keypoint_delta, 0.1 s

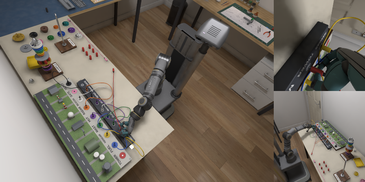R 19 938 322, -86 50 -12, 18 7 -98, 1, tips 14 29 90, 15 48 91, 6 38 53. Base. Camera 987, 11 84 53, 99 -13 0

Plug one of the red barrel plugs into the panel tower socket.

R498503500500500497498500506t502508497i501492497m500500500
